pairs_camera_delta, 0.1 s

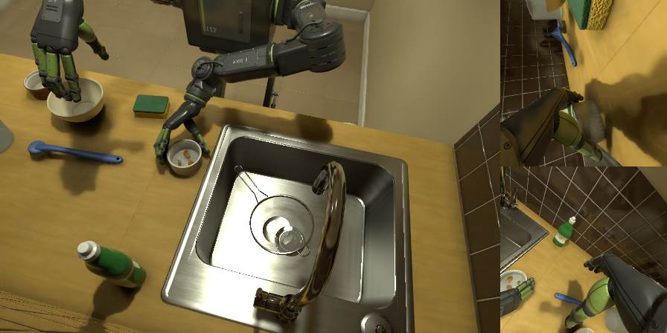R -312 -179 567, -3 51 86, -24 83 -50, 96, tips 15 -12 123, 21 106 124, 4 106 125, -13 107 122, -28 104 102. L -175 -32 786, 20 97 17, 96 -22 16, 96, tips 15 12 123, 21 -106 124, 4 -106 125, -13 -107 122, -28 -104 102. Camera 689, 3 -51 -86

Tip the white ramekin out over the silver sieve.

R: position x=+0 y=+0 z=+0 rotation rx=-0.1 ry=+0.0 rz=+0.0 | L: position x=+0 y=+2 z=+1
